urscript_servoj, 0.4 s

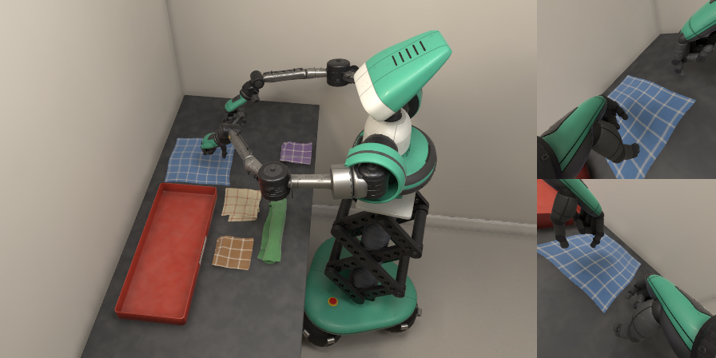R joints 77 38 -74 70 81 -53 3, 647 -162 926, -7 11 -99, 89 45 -1, 31, tips 15 15 124, 15 79 126, 6 44 74, -10 40 66, -21 39 59. L joints 89 21 -94 68 67 -50 48, 651 21 928, -4 -13 -99, -98 18 2, 31, tips 15 -15 125, 15 -79 126, 6 -43 75, -10 -41 66, -22 -39 59. Torso joints 279. Base. Camera 15 1218 2229, 22 -64 -74, -94 -33 0
servoj([1.3497, 0.6672, -1.2978, 1.2134, 1.4051, -0.9170, 0.0599]) # right
rq_move(172) # right
set_thumb([0.015, 0.015, 0.124]) # right
set_index([0.015, 0.079, 0.126]) # right
set_middle([0.006, 0.044, 0.074]) # right
set_ring([-0.010, 0.040, 0.066]) # right
set_little([-0.021, 0.039, 0.059]) # right
servoj([1.5529, 0.3682, -1.6387, 1.1855, 1.1653, -0.8758, 0.8400]) # left
rq_move(172) # left
set_thumb([0.015, -0.015, 0.125]) # left
set_index([0.015, -0.079, 0.126]) # left
set_middle([0.006, -0.043, 0.075]) # left
set_ring([-0.010, -0.041, 0.066]) # left
set_little([-0.022, -0.039, 0.059]) # left
set_torso([0.279])
set_base([0.000, 0.000, 0.0000])

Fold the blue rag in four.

servoj([1.3964, 0.4287, -1.2771, 0.7679, 1.3450, -0.8722, 0.1574]) # right
rq_move(168) # right
set_thumb([0.015, 0.014, 0.124]) # right
set_index([0.015, 0.080, 0.126]) # right
servoj([1.5322, 0.2389, -1.6258, 0.9371, 1.1117, -0.8974, 0.9827]) # left
rq_move(168) # left
set_thumb([0.015, -0.014, 0.125]) # left
set_index([0.015, -0.080, 0.126]) # left
set_ring([-0.010, -0.040, 0.066]) # left
set_little([-0.021, -0.039, 0.059]) # left
set_base([0.000, 0.000, 0.0001])
